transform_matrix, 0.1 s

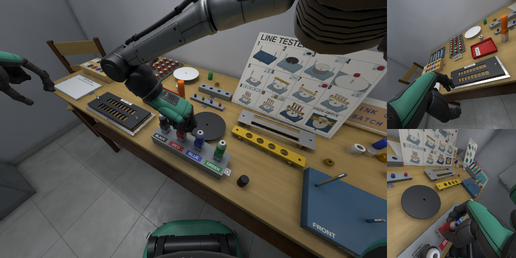R 433 27 112, -1 -1 -100, -21 -98 1, 20, tips 14 29 124, 24 62 125, 6 65 125, -10 43 56, -22 42 51. L 485 425 205, 0 0 -100, -98 19 0, 47, tips 15 -16 124, 24 -77 125, 7 -78 126, -10 -40 66, -21 -39 60. Base. Camera 167 -2 428, 63 -2 -78, -3 -100 1
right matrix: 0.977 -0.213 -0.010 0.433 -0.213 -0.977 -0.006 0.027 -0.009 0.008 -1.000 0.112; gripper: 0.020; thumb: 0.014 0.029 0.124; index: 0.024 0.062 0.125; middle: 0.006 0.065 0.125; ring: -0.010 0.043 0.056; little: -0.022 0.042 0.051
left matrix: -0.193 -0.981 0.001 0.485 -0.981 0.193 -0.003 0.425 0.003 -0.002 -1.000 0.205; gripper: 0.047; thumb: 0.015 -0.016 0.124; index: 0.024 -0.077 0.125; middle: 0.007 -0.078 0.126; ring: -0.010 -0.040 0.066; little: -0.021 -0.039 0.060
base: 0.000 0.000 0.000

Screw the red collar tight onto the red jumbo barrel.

right matrix: 0.952 -0.306 -0.011 0.434 -0.306 -0.952 -0.005 0.026 -0.009 0.008 -1.000 0.114; gripper: 0.005; thumb: 0.016 0.042 0.121; index: 0.023 0.058 0.124; middle: 0.006 0.057 0.122; little: -0.021 0.042 0.051
left matrix: -0.193 -0.981 0.002 0.485 -0.981 0.193 -0.003 0.425 0.003 -0.003 -1.000 0.205; thumb: 0.016 -0.016 0.124
